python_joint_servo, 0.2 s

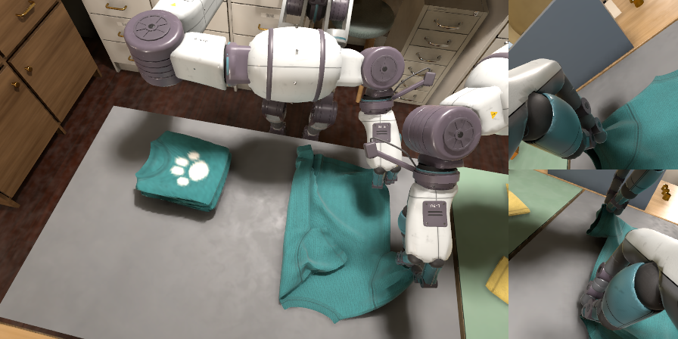R joints 122 16 -90 115 -135 82 -74, 654 216 45, 2 28 -96, 100 2 2, 0, tips 23 52 153, 30 64 155, 6 61 155. L joints 146 47 -115 106 52 -66 74, 860 240 93, 14 16 -98, -98 -10 -16, 0, tips 15 -58 151, 30 -55 152, 6 -74 153. Torso joints 278. Base. Camera 1061 -14 694, -49 -10 -87, -19 98 0
right.servo_j([2.128, 0.282, -1.578, 2.008, -2.356, 1.438, -1.293])
right.gripper.move(0.000)
right.move_thumb(0.023, 0.052, 0.153)
right.move_index(0.030, 0.064, 0.155)
right.move_middle(0.006, 0.061, 0.155)
left.servo_j([2.553, 0.828, -2.012, 1.846, 0.910, -1.153, 1.293])
left.gripper.move(0.000)
left.move_thumb(0.015, -0.058, 0.151)
left.move_index(0.030, -0.055, 0.152)
left.move_middle(0.006, -0.074, 0.153)
torso.move(0.278)
base.move(0.000, 0.000, 0.000)

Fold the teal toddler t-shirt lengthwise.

right.servo_j([2.106, 0.318, -1.563, 2.034, -2.387, 1.397, -1.270])
right.move_thumb(0.023, 0.068, 0.147)
right.move_index(0.029, 0.054, 0.151)
right.move_middle(0.007, 0.055, 0.152)
left.servo_j([2.563, 0.797, -2.017, 1.844, 0.912, -1.201, 1.290])
left.move_thumb(0.022, -0.068, 0.147)
left.move_index(0.029, -0.050, 0.150)
left.move_middle(0.006, -0.072, 0.152)
